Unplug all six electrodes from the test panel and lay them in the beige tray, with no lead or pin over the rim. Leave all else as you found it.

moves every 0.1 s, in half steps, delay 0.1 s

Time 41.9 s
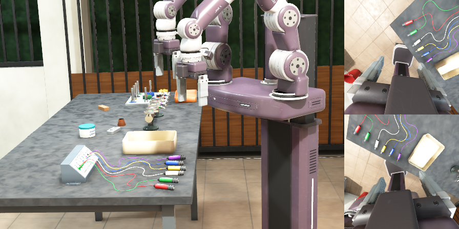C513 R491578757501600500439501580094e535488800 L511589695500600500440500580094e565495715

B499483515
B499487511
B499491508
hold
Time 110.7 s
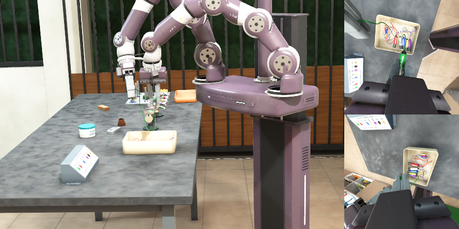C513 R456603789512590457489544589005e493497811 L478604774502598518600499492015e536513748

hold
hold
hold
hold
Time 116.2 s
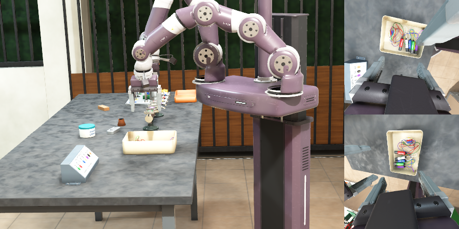C513 R477607801505595469488531594090e508492812 L470610774502598520600500492090e528522749

R497510497
R487526494500498500466
R473548488
R463570485500500500469
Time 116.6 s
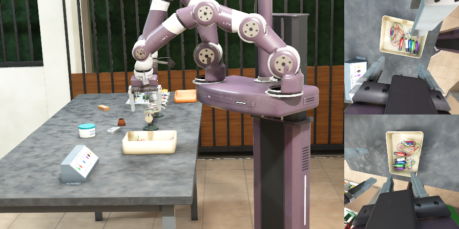C513 R474611800506595470487531594047e504493812 L470610774502598520600500492090e528522749

R457582483
R454588483500500500489
R460586486
R468580489
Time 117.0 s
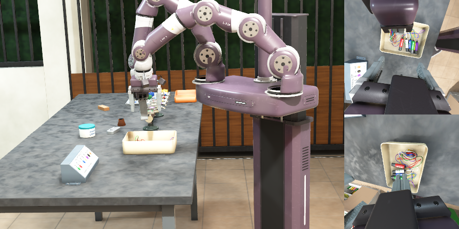C513 R465630796508595470487531594005e485506812 L470611774502598520600500492090e528522749

R474570494
R480562496
R484558497
R488550498
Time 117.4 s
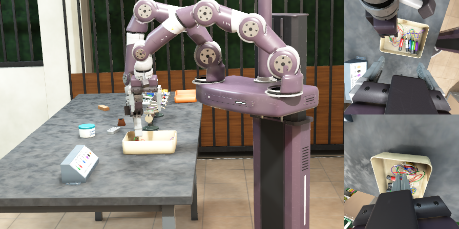C513 R459647795508595470487531594005e471524812 L470611774502598520600500492090e528522749

R494534498
R498514499
R502486501500502503497
R503466503
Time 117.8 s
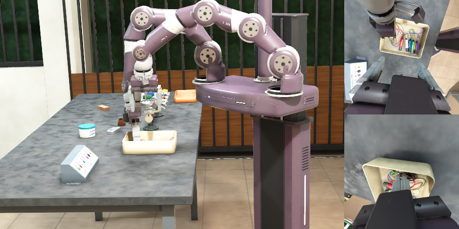C513 R458651795507595470487531594002e470528812 L470610774502598520600500492090e528522749

R508436506500500500507
R511414509500500500513
R518408510
R527412512500500500530
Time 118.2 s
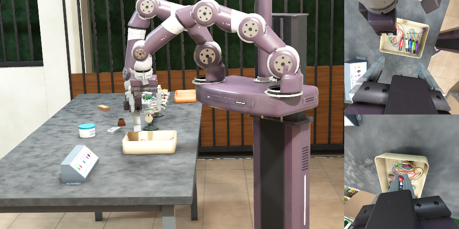C513 R459634796505595470487530594013e479513812 L470611774502598520600500492090e528522749

R540414512
R552414512501500498533
R560418512
R562424512498500499517
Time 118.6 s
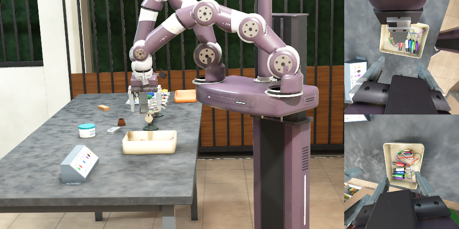C513 R469616799505595470488530595075e497498813 L470611774502598520600500492090e528522749

R552442509
R536460506
R520478504
hold
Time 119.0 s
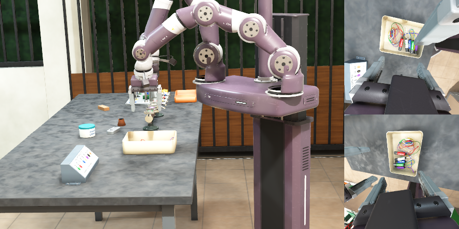C513 R476607801504595469488531594089e508492812 L470610775502598520600500492090e528522749

hold
hold
hold
hold
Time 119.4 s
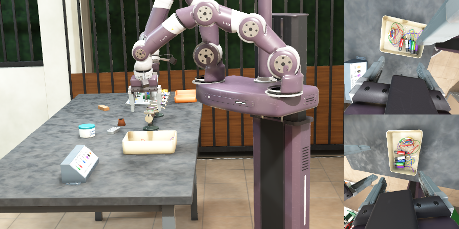C513 R477607801505595469488531594089e509492812 L470611775502598520600500492090e528522749

hold
hold
hold
hold
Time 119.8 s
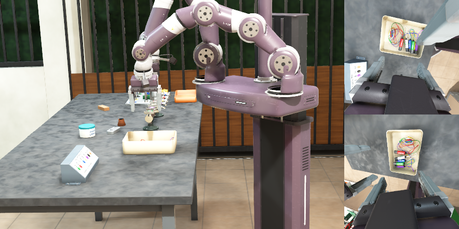C513 R477607801505595469488531594089e509492812 L470611774502598520600500492090e528522749

hold
hold
hold
hold
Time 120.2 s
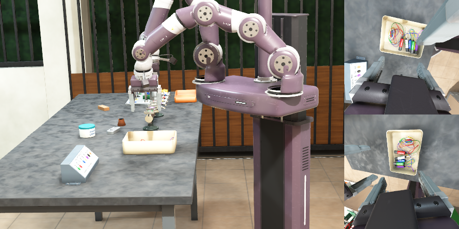C513 R477607801505595469488531594089e509492812 L470611774502598520600500492090e528522749

done
